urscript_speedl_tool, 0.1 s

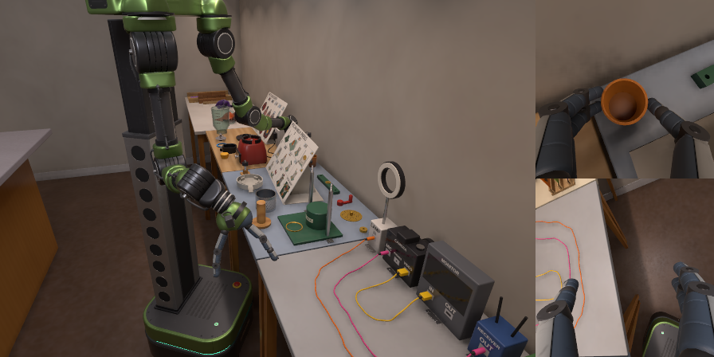R -59 545 657, 24 86 -45, -97 19 -16, 126, tips 0 -75 146, 12 74 147, -12 74 147. L 243 698 1738, 62 77 -15, -24 0 -97, 58, tips 0 38 146, 12 -37 147, -12 -37 147. Base. Camera 745, 0 43 90, 100 0 0

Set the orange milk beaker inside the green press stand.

speedl(in_tool([0.000, 0.000, 0.000, 0.00, 0.00, 0.00]), a=5) # right
rq_move(0) # right
set_thumb([0.000, 0.000, 0.000]) # right
set_index([0.000, 0.000, 0.000]) # right
set_middle([0.000, 0.000, 0.000]) # right
speedl(in_tool([0.000, 0.000, 0.000, 0.00, 0.00, 0.00]), a=5) # left
rq_move(156) # left
set_thumb([0.000, -0.015, 0.000]) # left
set_index([0.000, 0.014, 0.000]) # left
set_middle([0.000, 0.014, 0.000]) # left
set_base([0.000, 0.000, 0.00])
